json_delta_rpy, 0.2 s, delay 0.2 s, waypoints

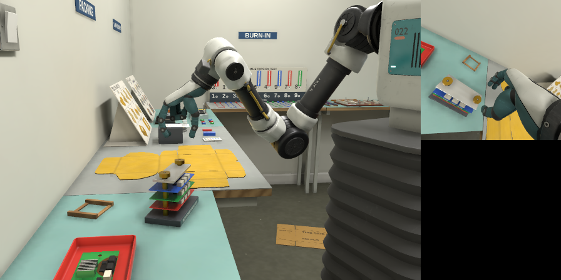R 430 -365 998, 0 0 -100, 79 -62 0, 50, tips 15 14 124, 24 79 125, 7 79 125, -10 40 66, -22 39 60. Base. Camera 757 500 1190, -42 -88 -22, -90 43 0

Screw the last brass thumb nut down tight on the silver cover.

{"done": true}
